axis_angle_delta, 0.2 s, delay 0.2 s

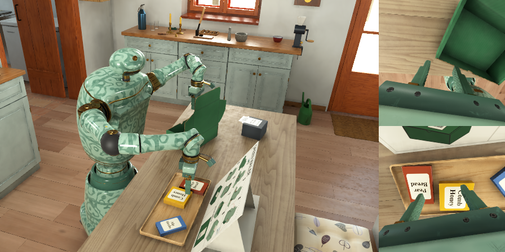R 620 -261 68, 0 0 -100, 28 -96 0, 82. L 385 293 147, -2 0 -100, 0 -100 0, 50. Base. Camera 1044 -1212 893, -37 80 -47, 90 44 4

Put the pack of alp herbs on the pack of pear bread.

right position: 1.0 -10.6 -0.9; rotation: 0.00 -0.02 1.00 19.9
base: 0.0 0.0 0.0
